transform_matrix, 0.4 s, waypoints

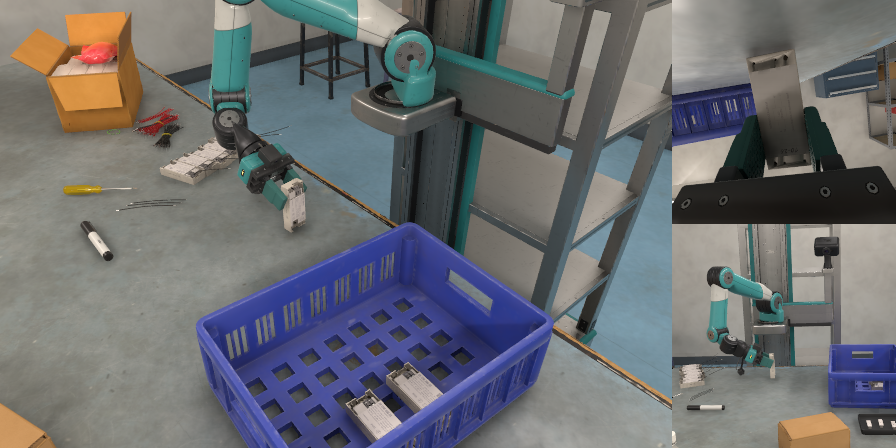R 549 -73 834, -11 88 -45, -99 -12 0, 40. Camera 1024 659 1394, -51 -63 -59, -77 63 -1
matrix: 0.055 -0.993 -0.106 0.549 -0.451 -0.120 0.885 -0.073 -0.891 -0.001 -0.454 0.834; gripper: 0.040

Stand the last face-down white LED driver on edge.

matrix: 0.055 -0.993 -0.106 0.549 -0.452 -0.119 0.884 -0.073 -0.890 -0.001 -0.456 0.828; gripper: 0.064
